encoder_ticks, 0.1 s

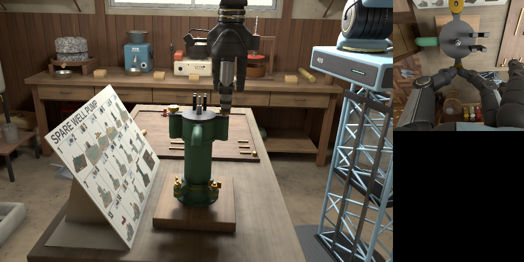R joints -72 50 -65 107 53 60 95, 627 281 1173, 0 0 -100, -35 -94 0, 0, tips 0 -15 174, 30 113 166, 0 8 175, -30 114 166. Torso joints 707. Base. Camera 859 985 1392, -21 -90 -37, -98 21 2
1232,2615,1308,3265,2647,2734,3126,0,0,-15,174,30,113,166,0,8,175,-30,114,166,707,0,0,2048

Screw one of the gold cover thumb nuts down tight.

1212,2657,1261,3266,2694,2767,3348,5,0,-16,175,30,115,164,0,12,177,-30,115,165,706,0,0,2048
